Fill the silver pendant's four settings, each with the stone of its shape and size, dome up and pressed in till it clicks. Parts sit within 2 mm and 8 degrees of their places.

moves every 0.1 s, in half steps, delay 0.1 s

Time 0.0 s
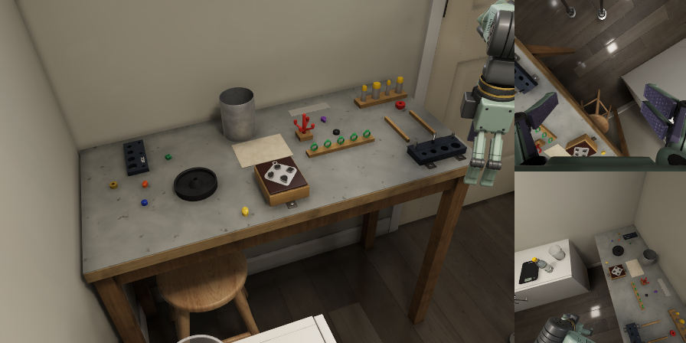C540 R590640412500600500472500404120e628611487

hold
B502501500
B506505498
B513510497
B520515495
B527520494
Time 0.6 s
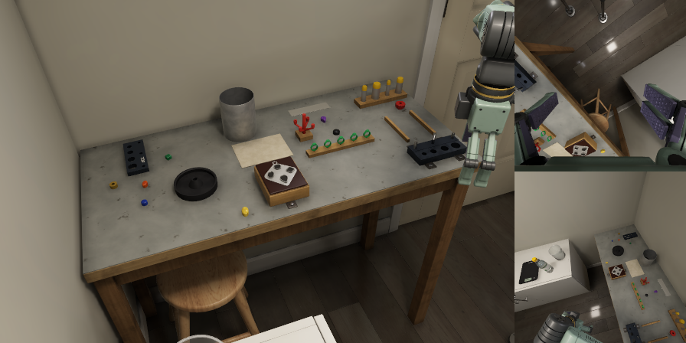C540 R586640411500600500471500404120e626611487

B533525492
B538529491
B542532490
B546535489
B550538488
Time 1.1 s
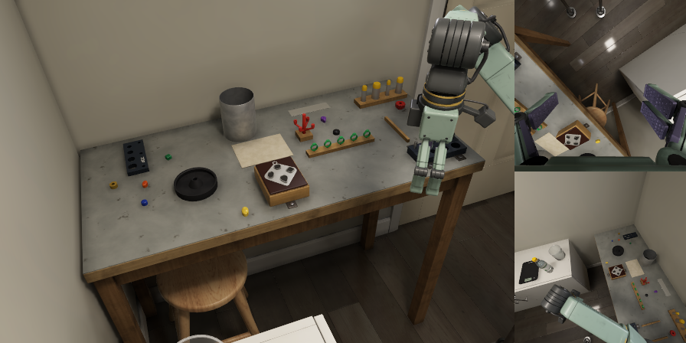C540 R563640408500600500468500405120e607611482

B554541487
B556542486
B557543486
B558543486
B557542486
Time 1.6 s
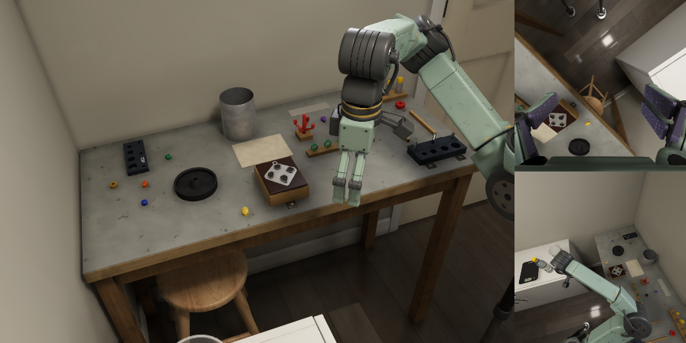C540 R524640403500600500463500407120e570611474

B556542486
B555541487
B550538488
B547536489
B544533489
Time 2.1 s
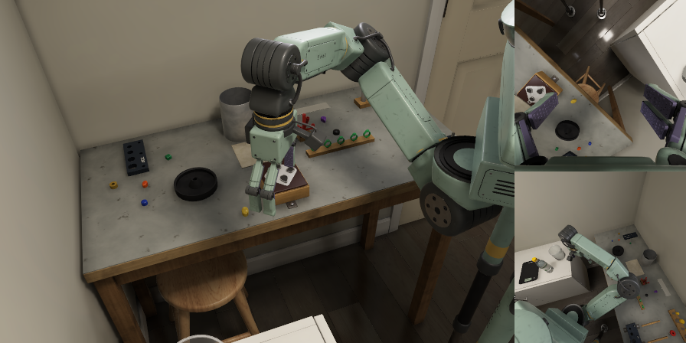C540 R491640401500600500458500409120e540611470

B539530490
B534526492
B528521493
B522517495
B515512496
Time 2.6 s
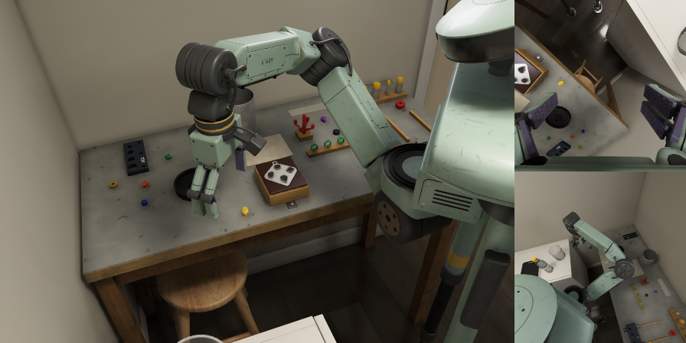C540 R472640400500600500456500410120e524611468

B509507498
hold
hold
hold
hold
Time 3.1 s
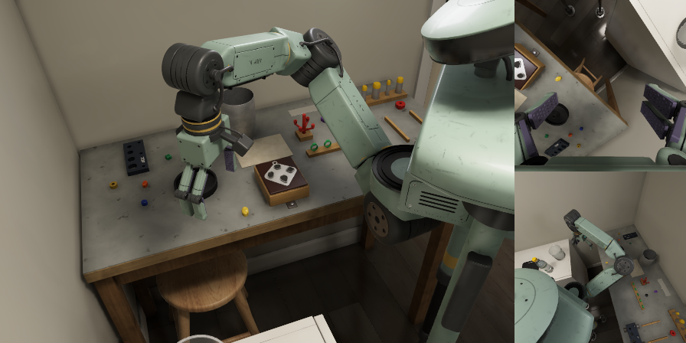C540 R468640400500600500455500410120e519611468

hold
R485508514500500500460
R469516530500502500460
R452526546500506500460
R441532558500508500460
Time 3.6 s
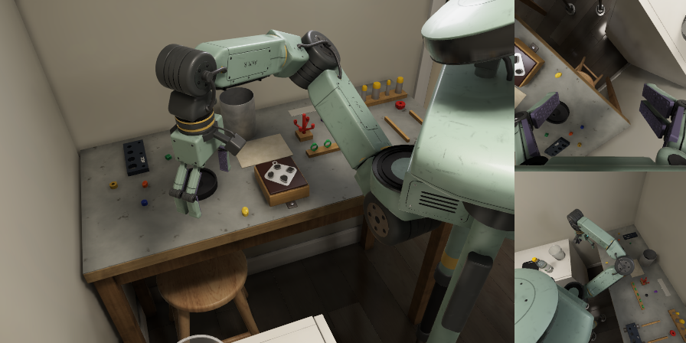C540 R464642404500600500455500411114e519612469

R431536566500510500460
R430538568500512500460
R430538568502512501460e490520506
R430538568501512503460
R429536567501514503460
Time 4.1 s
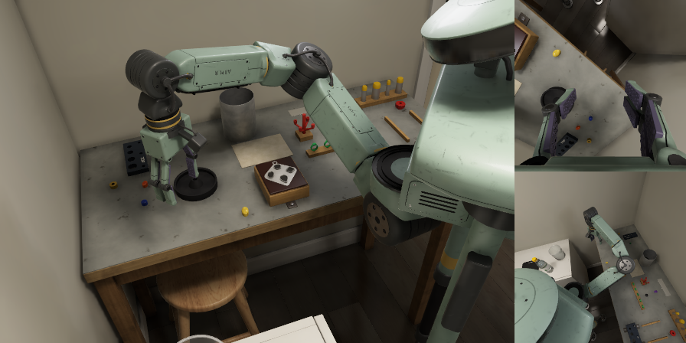C540 R446652422501600500446500416071e516620471

R429538567502514501462
R429538567502512501500
R431536566501512503500
R431540566501512503500
R433546563502512501500
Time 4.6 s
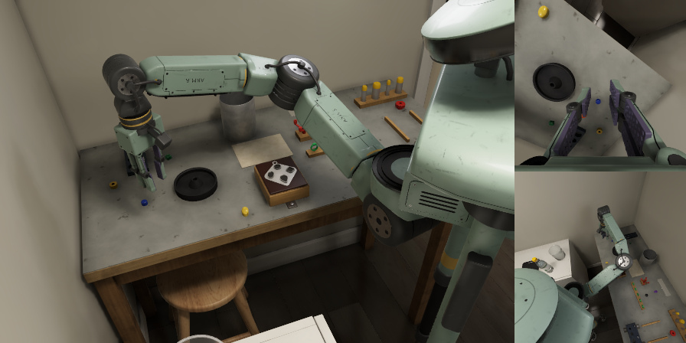C540 R426663441501600499435500424028e507627470

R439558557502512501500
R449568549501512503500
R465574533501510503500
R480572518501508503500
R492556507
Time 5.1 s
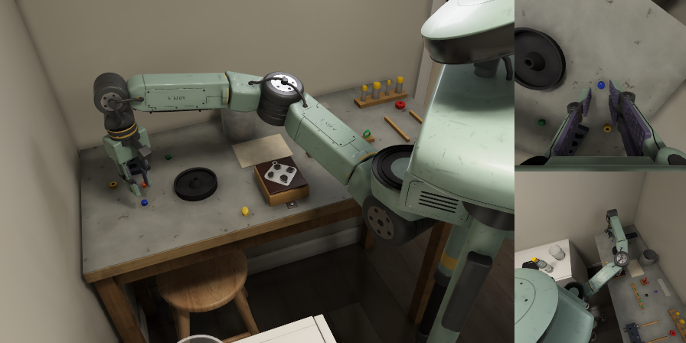C540 R414681452501600499428500430028e501636469

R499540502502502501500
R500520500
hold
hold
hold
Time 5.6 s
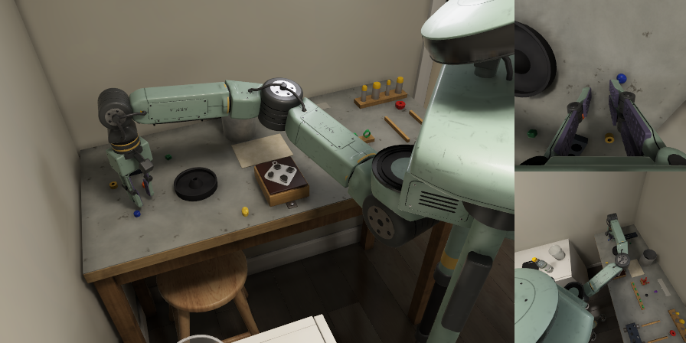C540 R414686453500600500428500431028e501639469

hold
R496480491
R492462477
R485466454
R480486435
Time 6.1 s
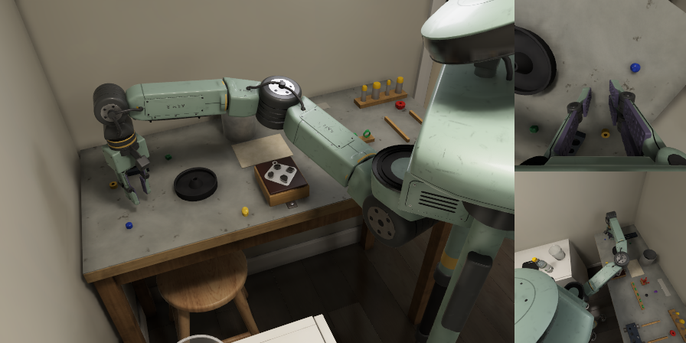C540 R413681450500600500427500431028e500637468

R480502442
R486508460
R493506480
hold
hold
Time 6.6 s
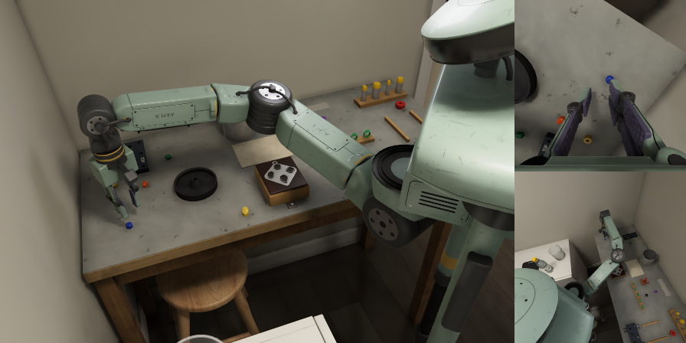C540 R409682439500600500428500431028e495636463

hold
R494506483
R490512469
R491520472
R496526486
R499520497
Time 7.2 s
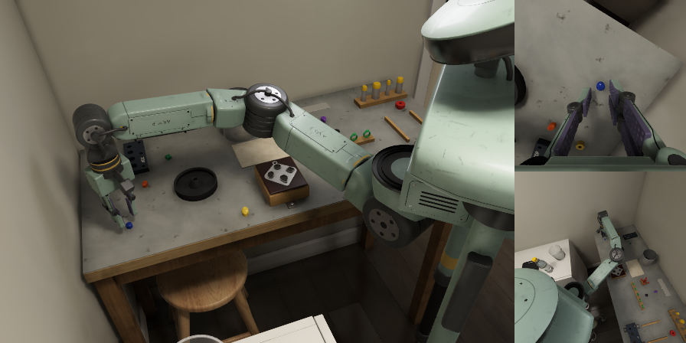C540 R408686433500600500428500431028e492638461

hold
hold
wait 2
R500508500
R500518500
R502520501
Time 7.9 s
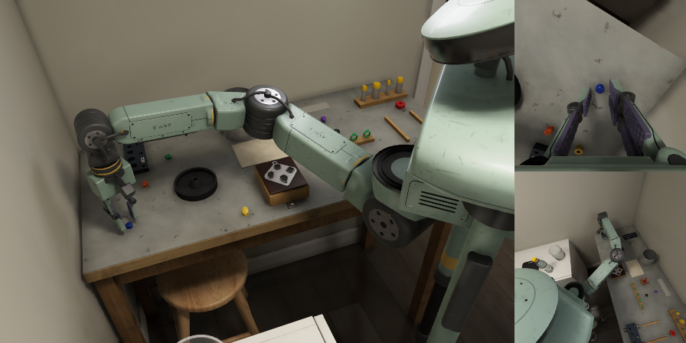C540 R408688433500600500428500431028e493639462

R502516501
hold
hold
R500500500500500500472
hold
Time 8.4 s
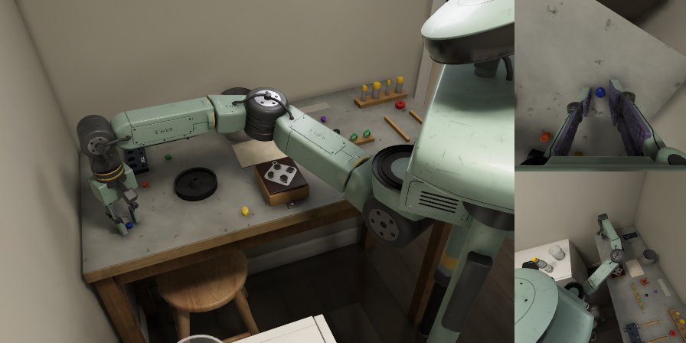C540 R408690434500600500428500431028e493640462

hold
hold
hold
hold
hold
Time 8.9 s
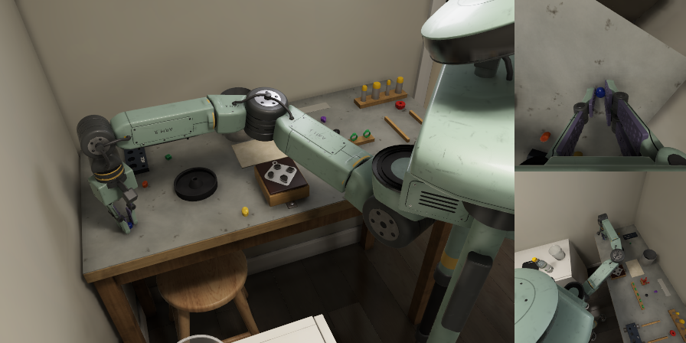C540 R408690434500600500428500431014e493640462

hold
R500476500
R502448501
R516422505
R536412514
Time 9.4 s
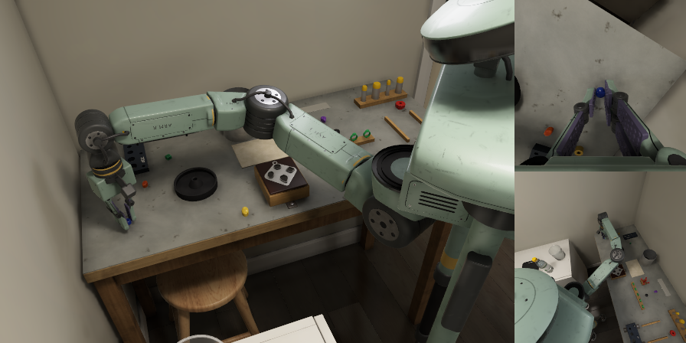C540 R408683434500600500428500431014e494635462

R564428526
R585452533
R598476538
R606492541
R608500542
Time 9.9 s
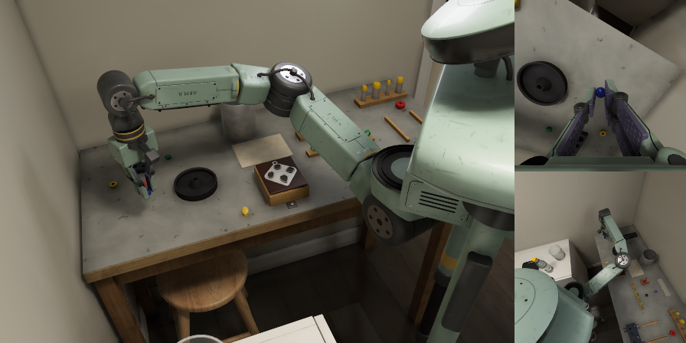C540 R428669441499600501428500431014e513629474

R606502541
R606502541
R604502540e605500531
R604500540e614480518
R608500542e620482512
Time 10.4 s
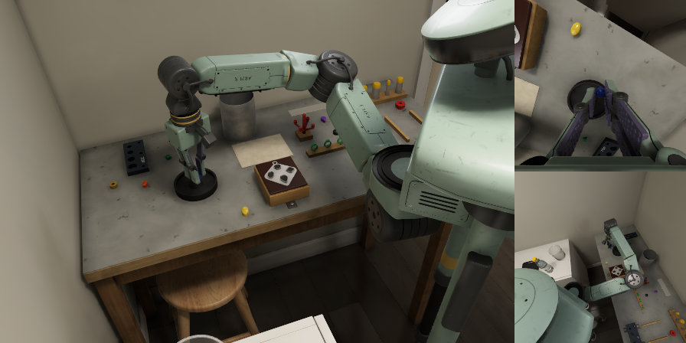C540 R456669452499600500428500431014e542629484

R604500540e612504510
R606502541e610518506
R604504540e616500491
R606508541e621490478
R594516536e608502477
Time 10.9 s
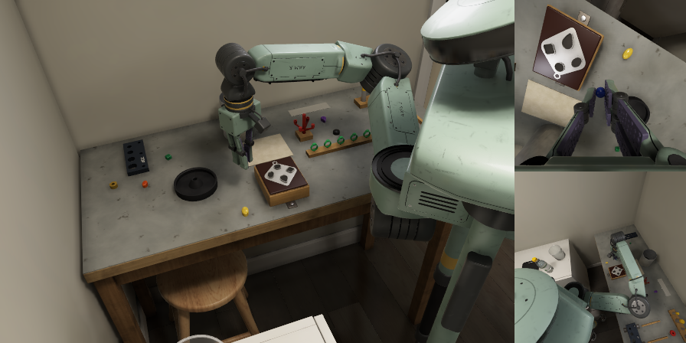C540 R482669462500600500428500431014e567629484

R578526529e585526485
R549534519
R521534508
R505522503
hold
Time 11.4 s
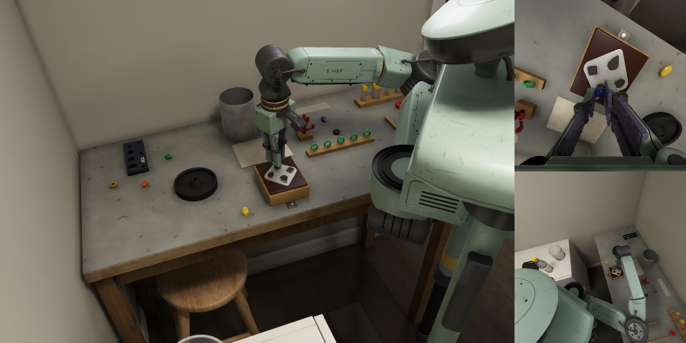C540 R499676469500600500428500431014e586634481

hold
hold
R497504501
R496508500
R498510499
R500510500
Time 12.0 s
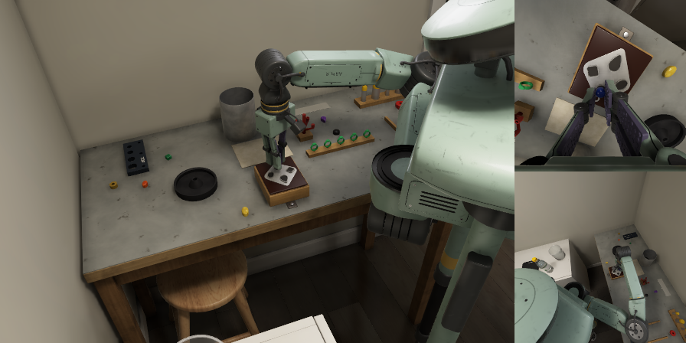C540 R498678469500600500428500431014e586635481

R500508500
hold
R500502500
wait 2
R500506500
R500508500
R500512500
R500514500
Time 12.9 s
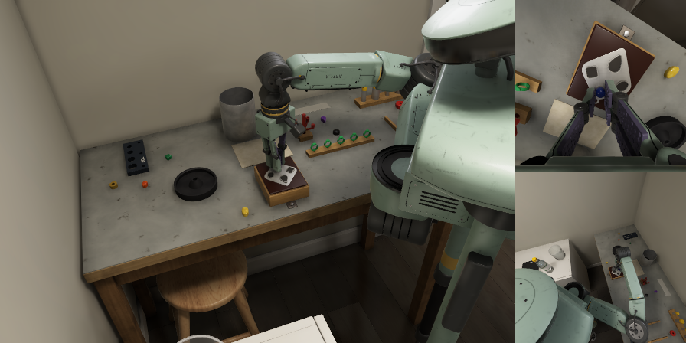C540 R498679469500600500428500431014e586636481

R500516500
hold
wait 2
R500506500
R500500500
R500498500
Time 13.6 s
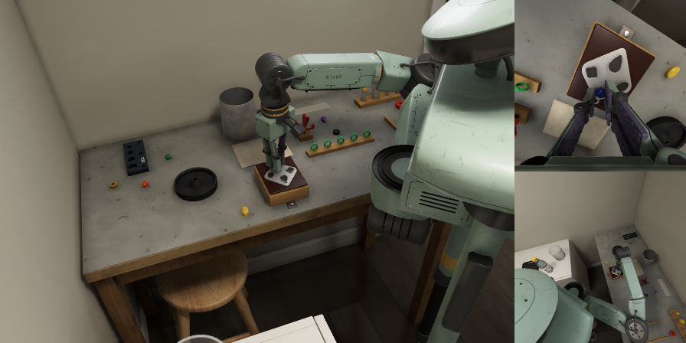C540 R498679469500600500428500431014e586636481

hold
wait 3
R500498500500500500510
R500500500500500500507
hold
R500498500
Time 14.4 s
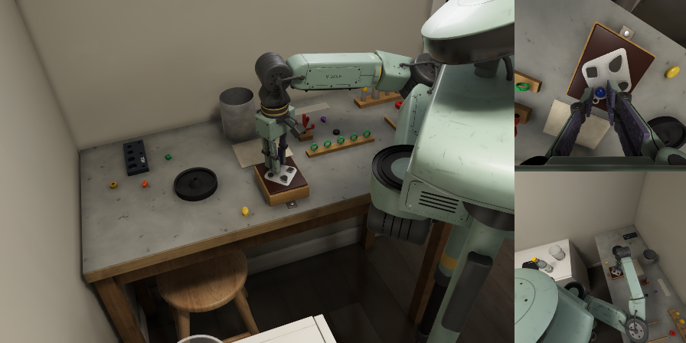C540 R498679469500600500428500431024e586636481

R496478500
R486456504500500500504
R458452517
R427462529
R407478536500502500500
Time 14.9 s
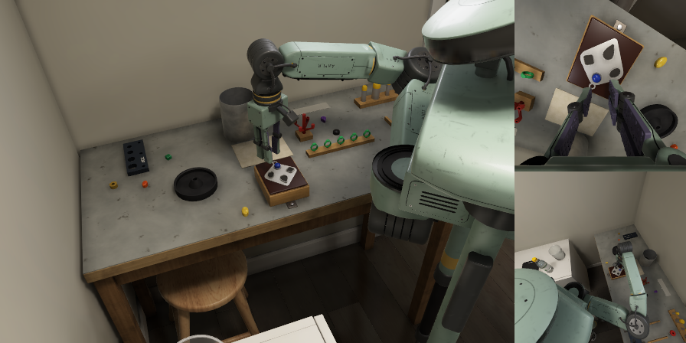C540 R492671471500600500428500431028e581632482

R400490537e406478510
R400498537e408486507
R398500540502502501500
R398502540
R399502538
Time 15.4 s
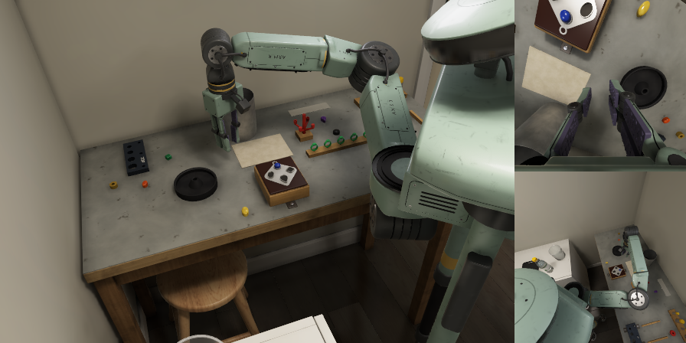C540 R466669481501600499426500432028e556628485

R402502538
R401502539502502501500
R401504539
R399508538
R404522537502502504500
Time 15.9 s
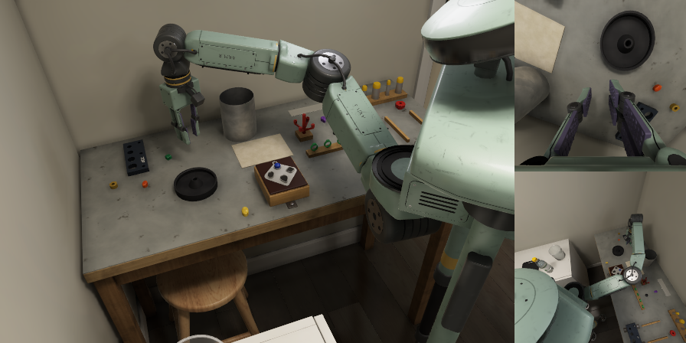C540 R437669492501600499426500433028e523629479

R413540535
R437560526
R463570516
R486560508
R496544502
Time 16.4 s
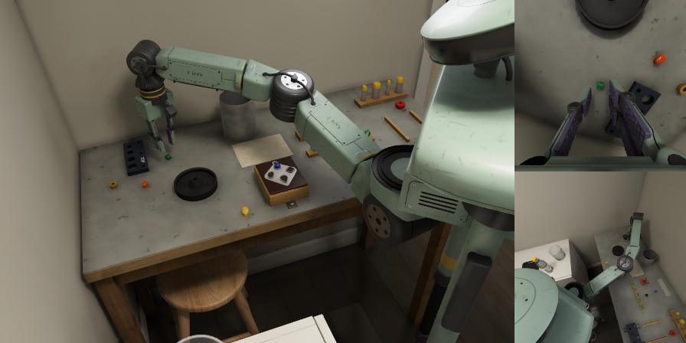C540 R422683498500600499425500434028e508637474

R500524500
hold
hold
hold
R497508501
R497518501
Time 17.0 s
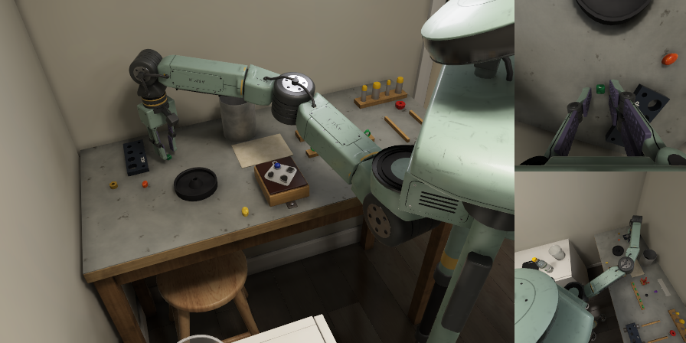C540 R423686498500600500425500434028e509639475

R500520500
R500516500
R500508500
R500504500
R500500500500500500472
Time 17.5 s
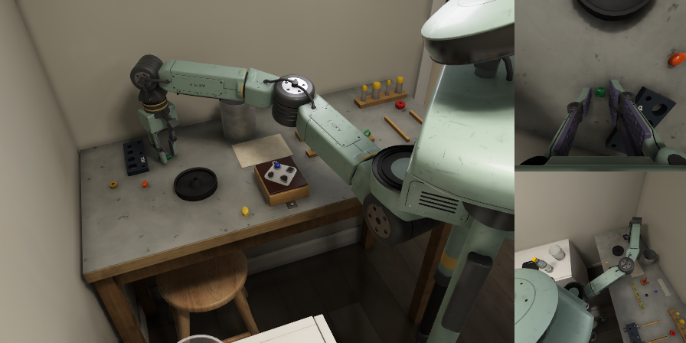C540 R422690498500600500425500434028e509641475

R500500500
hold
hold
hold
hold
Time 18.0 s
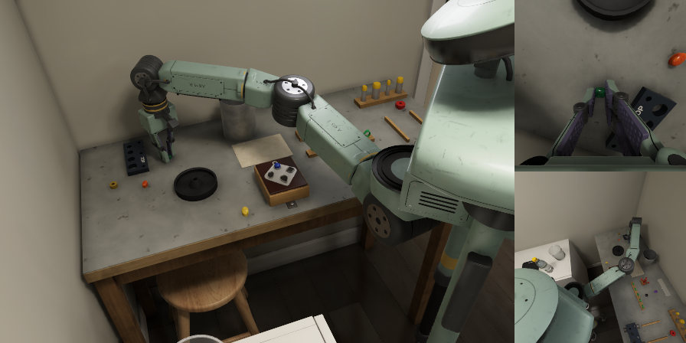C540 R422690498500600500425500434015e509641475

hold
hold
R500478500
R503452499
R513426494500498500500
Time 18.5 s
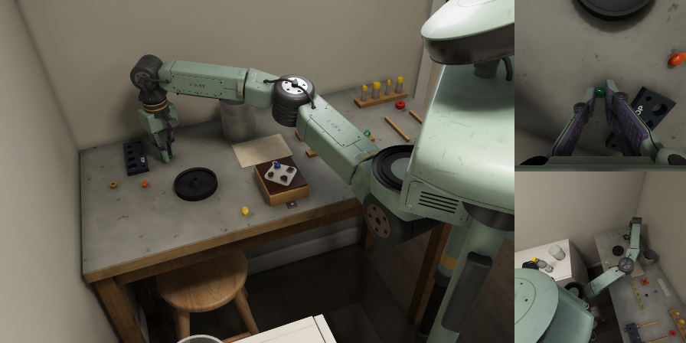C540 R422687498500600500425500434014e509638474

R529414489500496500500
R556424479501494498500
R577450471499494497500
R592472465498494499500
R598488462
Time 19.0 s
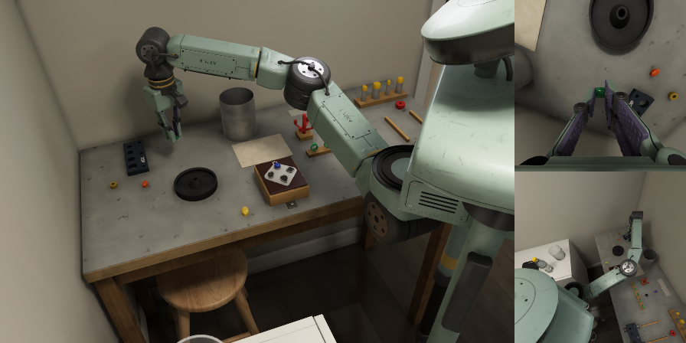C540 R435670493500600501428501430014e526629480

R601498462498496499500
R599502461497494498500
R599502461497494498500
R599500461497494498500
R599500461498494499500
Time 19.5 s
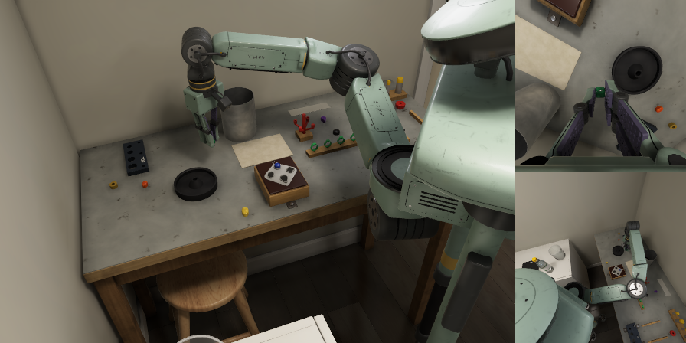C540 R462669482499600501431500427014e553629485

R599502461498494499500e597500496
R599502461497494498500
R599502461498494496500
R598504462499494497500
R596508463498496499500e595498472
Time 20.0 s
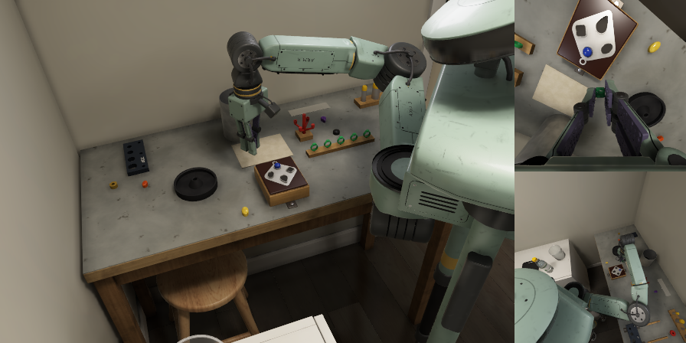C540 R486669473500600501435500424014e573629483

R587516465498496499500e594486462
R570526471498496499500e575496467
R542534483
R517532494
R504522498
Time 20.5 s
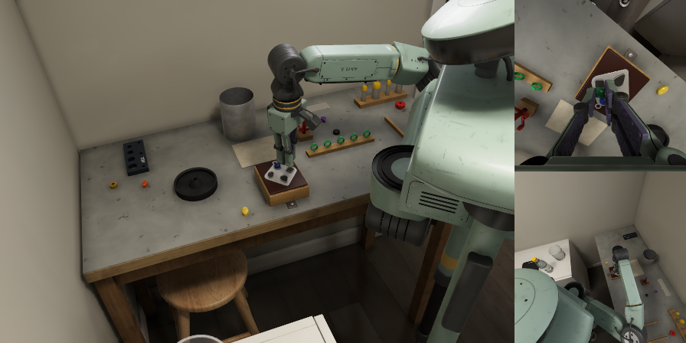C540 R506674465500600501438500422014e594630476

hold
hold
hold
R499504502
R499508502
R500508500
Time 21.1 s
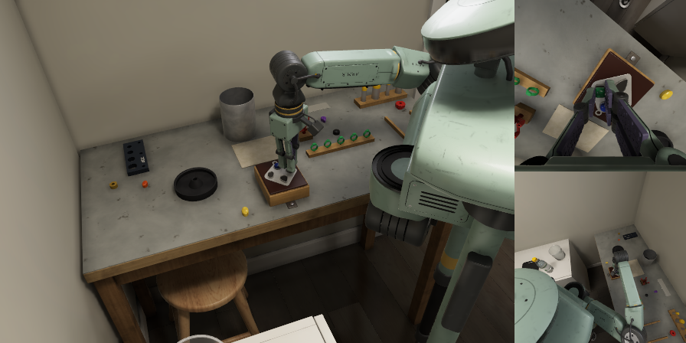C540 R506677465500600500438500422014e595631476

R500508500
R500506500
R500506500
hold
hold
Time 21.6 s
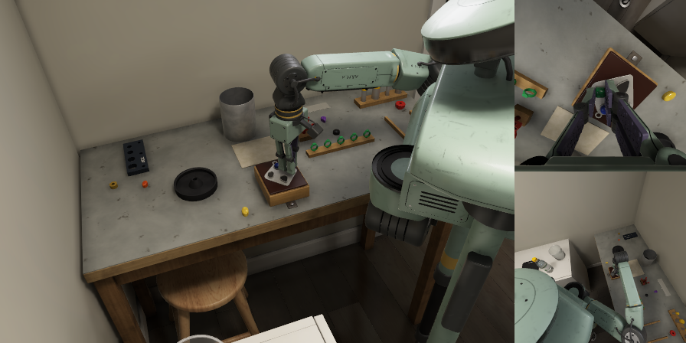C540 R506679465500600500438500422014e595632477

R500506500
R500508500
R500512500
R500514500
hold
R500514500
hold
R500512500
R500506500
R500498500
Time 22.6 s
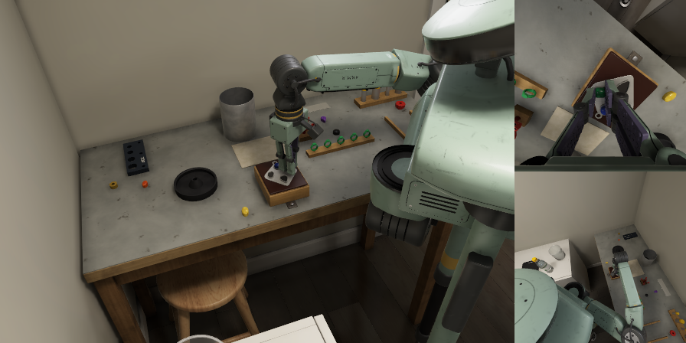C540 R506679465500600500438500422014e595633477

hold
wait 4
R500498500500500500510
R500500500500500500507
hold
hold
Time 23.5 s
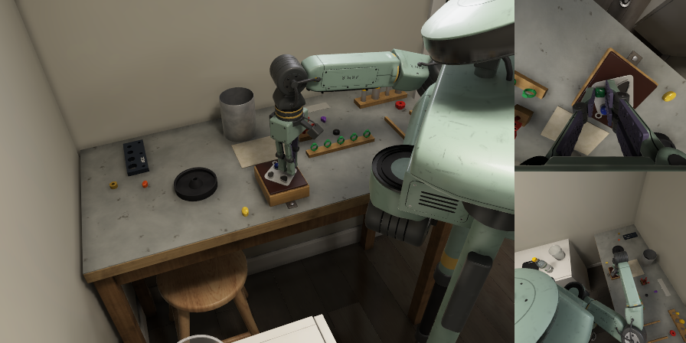C540 R506679465500600500438500422020e595633477

hold
R500496500
R502476501500502500500
R503452506500504500507
R512438530500512500500
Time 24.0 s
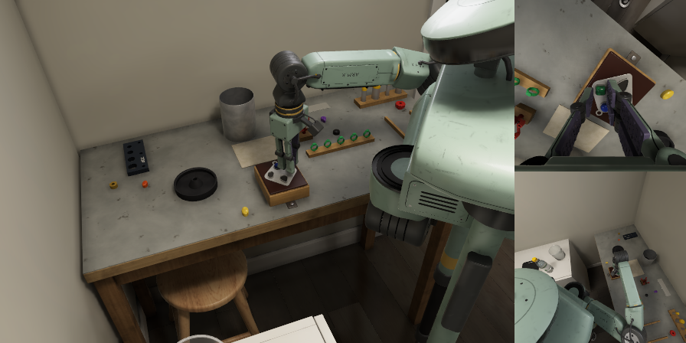C540 R507676465500600500437500422021e595632476

R523436555498518499500
R533454579498524499500e525484480
R539476592500526500500e529496482
R544492600500526500500e527506486
R542500599500526500500e519508490
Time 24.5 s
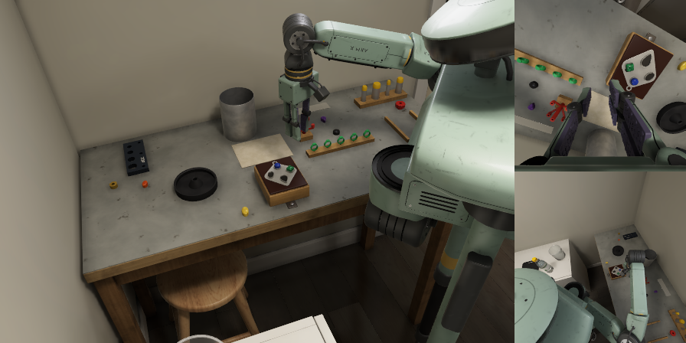C540 R514664483500600499424499436028e600628472

R543502601503526499500
R541500600503526499500
R541502600503526499500
R541502600503526499500
R543508601501526498500
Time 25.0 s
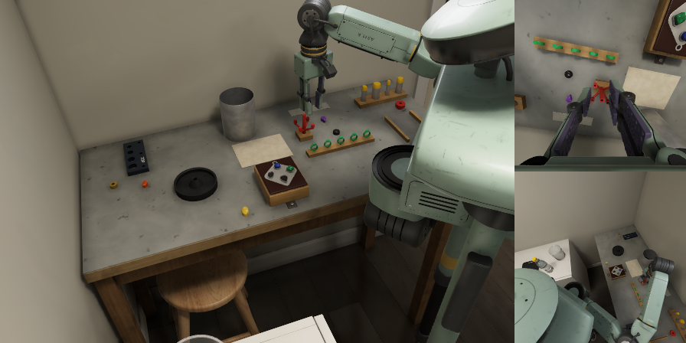C540 R527664513500600499409499458028e602630472

R540516598501526498500
R537540588503526499500
R529562573503526499500
R520578549503524499500
R507582525503518499500
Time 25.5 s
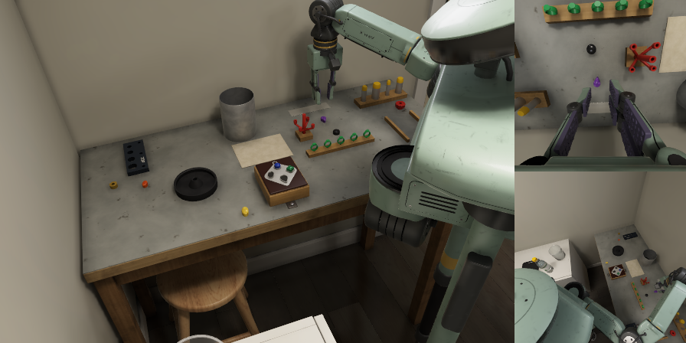C540 R536676534500600499402500481028e600636475

R500566507503510499500
R499546502
R500524500
hold
hold
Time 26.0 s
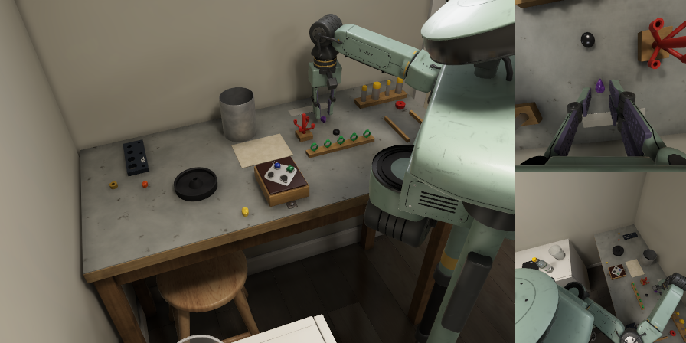C540 R536686535501600500401501485028e602641475

hold
R501508498
R501516498
R501520498
R500516500
R500510500
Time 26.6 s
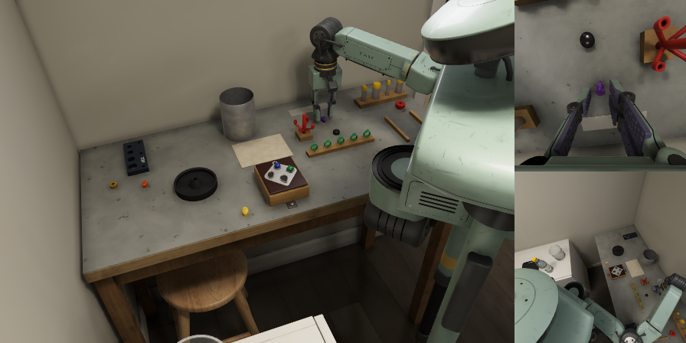C540 R536689534500600500401500485028e602642475

hold
hold
R500500500500500500472
hold
hold
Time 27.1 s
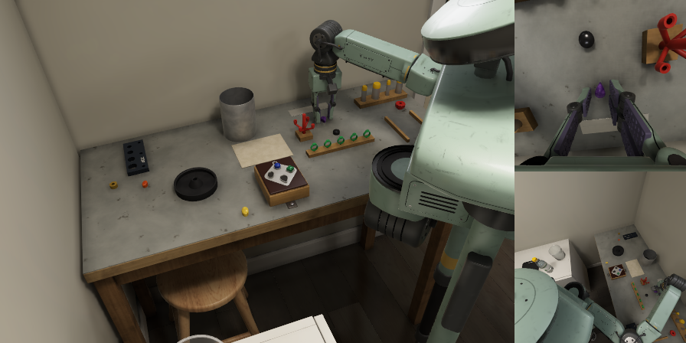C540 R536690534500600500401500485024e602643475

hold
hold
hold
hold
hold
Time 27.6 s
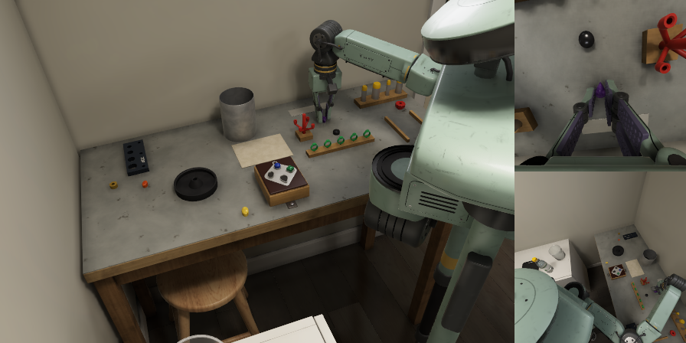C540 R536690534500600500401500485015e602643475

R500476500
R499450497
R498422492
R491410483500498500500
R483410462500496500500
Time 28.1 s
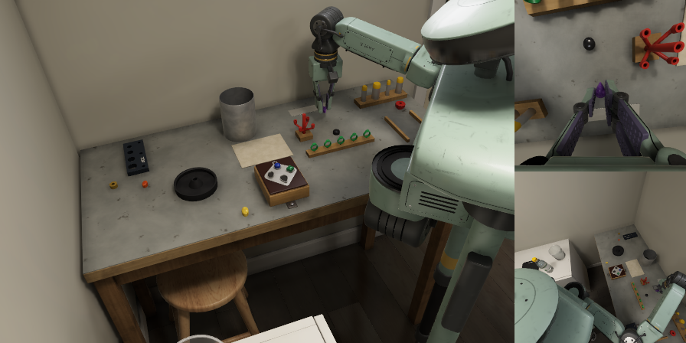C540 R535676533500600500401500485015e601636474

R473426438500496500500
R466452420498496499500e507466483
R458474409497496501500e508474486
R456492405497496501500
R456500400497496501500
